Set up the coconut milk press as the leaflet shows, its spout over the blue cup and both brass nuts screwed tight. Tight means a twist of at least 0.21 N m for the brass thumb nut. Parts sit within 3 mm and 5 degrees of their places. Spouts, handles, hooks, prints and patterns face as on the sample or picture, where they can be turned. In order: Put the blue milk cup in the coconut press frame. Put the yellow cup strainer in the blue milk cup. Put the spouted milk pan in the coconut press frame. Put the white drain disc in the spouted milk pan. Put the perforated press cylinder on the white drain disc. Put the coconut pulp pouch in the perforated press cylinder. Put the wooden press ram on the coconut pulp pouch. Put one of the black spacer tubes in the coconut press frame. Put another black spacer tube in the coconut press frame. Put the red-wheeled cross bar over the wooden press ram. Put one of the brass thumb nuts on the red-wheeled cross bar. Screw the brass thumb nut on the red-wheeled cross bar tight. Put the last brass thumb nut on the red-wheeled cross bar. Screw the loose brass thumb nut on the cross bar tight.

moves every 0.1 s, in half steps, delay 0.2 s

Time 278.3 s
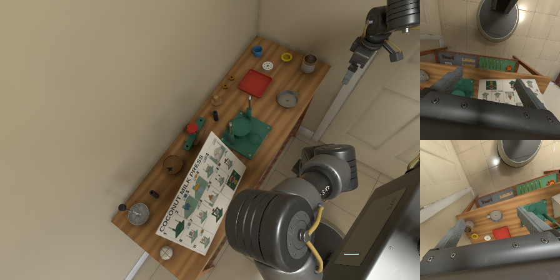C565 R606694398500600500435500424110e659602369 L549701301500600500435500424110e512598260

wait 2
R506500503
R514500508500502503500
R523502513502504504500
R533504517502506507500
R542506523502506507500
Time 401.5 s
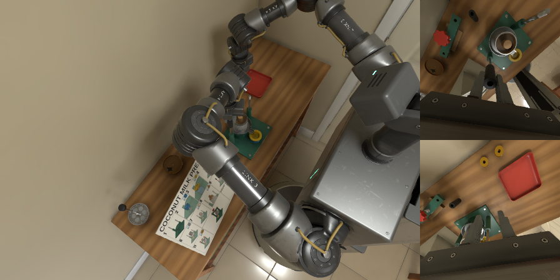C565 R508737431500600500579500561034e564642439 L495727373500600500599500487023e477636318

hold
hold
L500498500
L500498500500500503500
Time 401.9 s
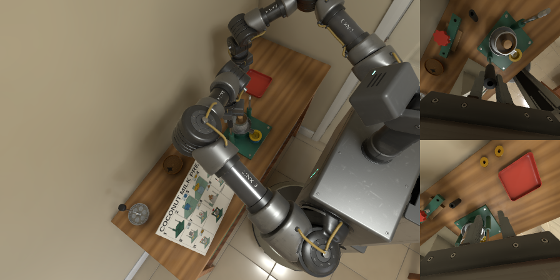C565 R508737431500600500579500561034e564642439 L495727373500600500599500487023e477636318

L500504500
L502508499
hold
L500502500
hold
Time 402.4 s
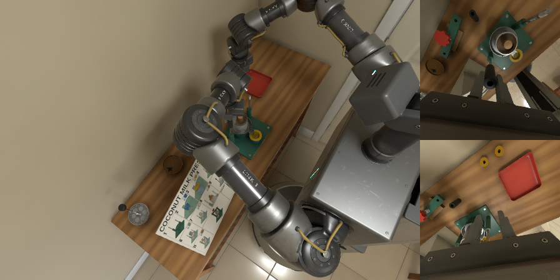C565 R508737431500600500579500561034e564642439 L496728373499600500599501487023e478636319

hold
L502502499
L502512499
L500526500
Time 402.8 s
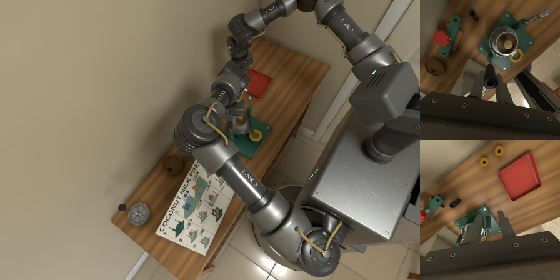C565 R508737431500600500579500561034e564642439 L495728373499600500599501487023e478636319

L500538500
L500546500
L500548500502500499500
L502548499
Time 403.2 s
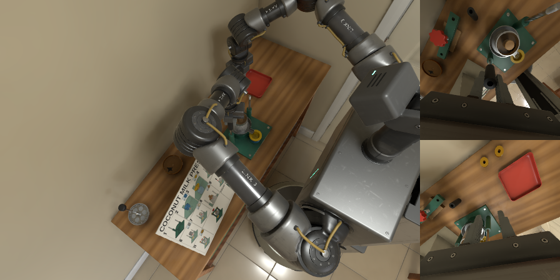C565 R508737431500600500579500561034e564642439 L495735373499600500599501487023e477641320

L499548498
L500546500
L500536500
L502524499
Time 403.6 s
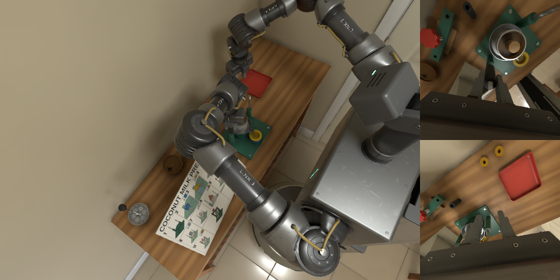C565 R508737431500600500579500561034e564642439 L495743373500600500599500487023e476646321

L500514500
L500508500500500500512
hold
hold
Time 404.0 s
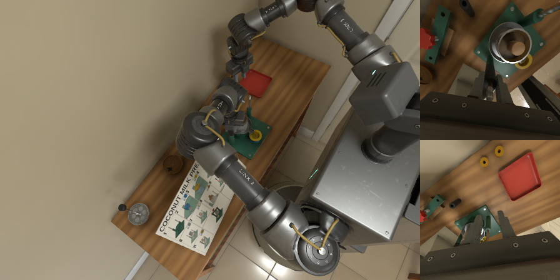C565 R508737431500600500579500561034e564642439 L495748374500600500599500487027e476650322

L499500498
hold
hold
L502500499
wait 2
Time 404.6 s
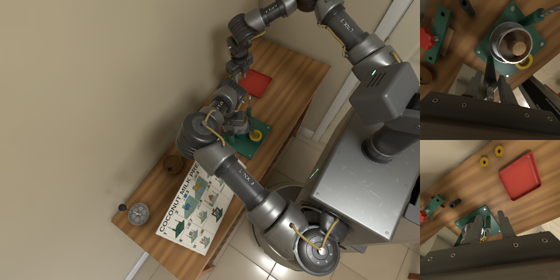C565 R508737431500600500579500561034e564642439 L495748373500600500599500487035e476651322

hold
L500484500
R499500498 L499466498
R487506490 L499444493
R472516479500500500510 L499432483
R448532463 L495424463
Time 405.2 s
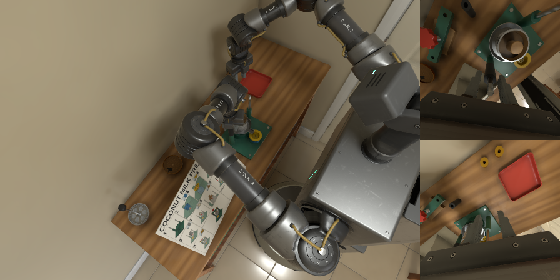C565 R507737430500600500579500561034e563642438 L495743373500600500599500487035e475647321

R429546450 L488424442
R417556442 L481430422
R414558442 L477438412e464444420
R417558442 L473452403
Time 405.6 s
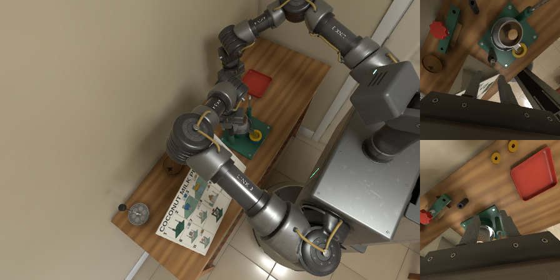C565 R495745422500600499579500561044e550649430 L494728363499600501599501487035e470636310

R421558444 L469462398
R438560455 L465476396
R456562469 L460484395
R477554485 L459492393
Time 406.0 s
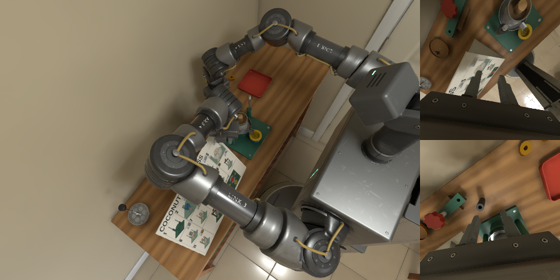C565 R479757411500600499579500561044e535661415 L487720344499600501599501487035e462628292

R490536495 L459492399
R500518500 L462494412e479494407
L466496429
L476498450
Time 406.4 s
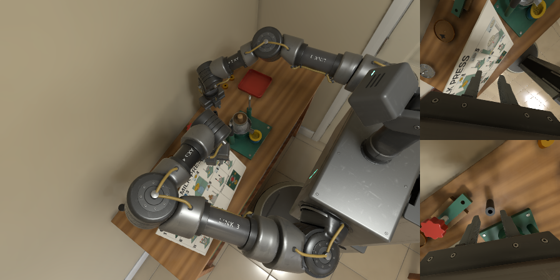C565 R476765409500600500579500561044e532667411 L479718324500600501599500487035e455627271

L483498470
L491498487
hold
hold
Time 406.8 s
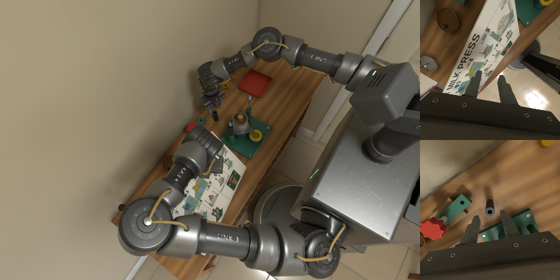C565 R476765409500600500579500561044e532668411 L475718317500600501599500487035e454627264

hold
L500500500
R499508498
R499522498
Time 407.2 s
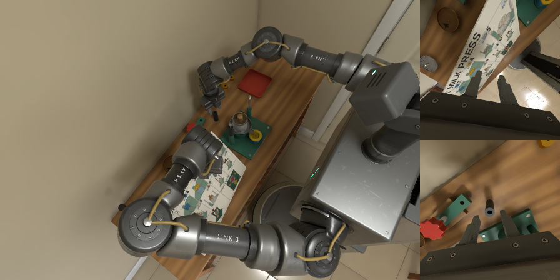C565 R476765409500600500579500561044e532667411 L475718317500600500599500487035e454627263

R502538499
R500550500
R500548500
R500536500
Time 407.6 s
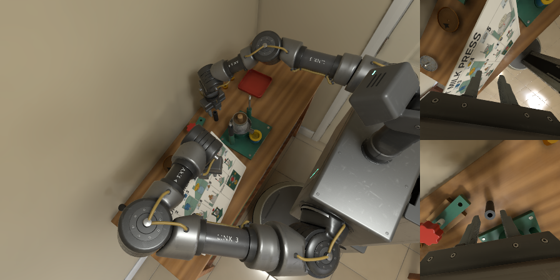C565 R476772409500600500579500561044e531672409 L475718317500600500599500487035e454627263

R500520500
R500510500
R500506500
hold
